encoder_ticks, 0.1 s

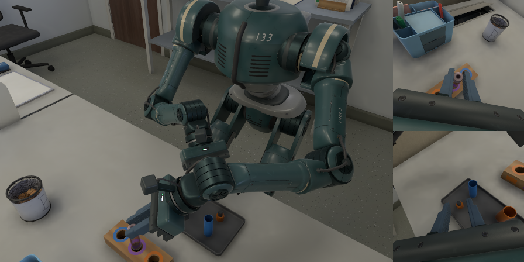R joints 41 3 -52 103 -148 72 8, 463 144 821, 41 65 -63, 85 -53 0, 33. L joints 60 24 -45 74 -111 61 -18, 659 74 854, 48 -59 -64, -76 -65 2, 18. Torso joints 259. Base. Camera 866 394 1377, -63 -48 -61, -60 80 0
2513,2081,1453,3216,365,2862,2139,33,2734,2317,1531,2889,781,2745,1846,18,259,0,0,2048

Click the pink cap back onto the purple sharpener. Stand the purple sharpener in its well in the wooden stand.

2513,2081,1453,3216,365,2862,2139,33,2728,2317,1530,2886,780,2738,1841,0,259,0,0,2048
